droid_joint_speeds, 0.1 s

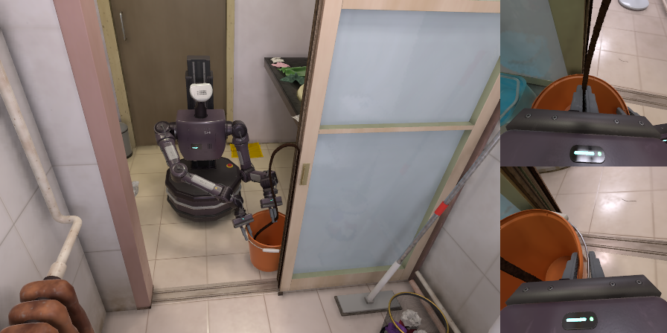R joints 64 -14 -92 49 -27 -42 -69, 600 236 242, 65 29 -70, 27 -95 -14, 20. L joints 12 10 23 107 -46 -69 -146, 600 369 360, 73 10 -68, 12 -99 -2, 4. Torso joints 131. Camera 1818 22 1556, -82 13 -56, 13 99 4

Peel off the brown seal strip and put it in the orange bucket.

[0.01, 0.01, 0.01, 0.02, -0.02, -0.01, 0.01, 0.87, 0.19, -0.14, 0.26, -0.50, -0.59, -0.19, -0.03, 1.00, -0.006]
